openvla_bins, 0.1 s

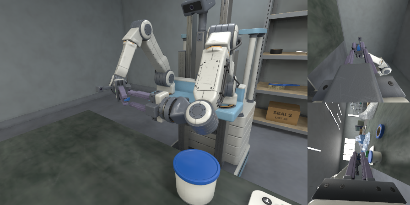R -96 -11 528, 30 33 -90, 6 93 36, 13. L -70 -12 528, -75 -20 63, -7 -92 -38, 30. Camera 363, -5 -93 -36

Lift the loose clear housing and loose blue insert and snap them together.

128 129 130 133 125 139 0 133 129 125 122 127 122 94
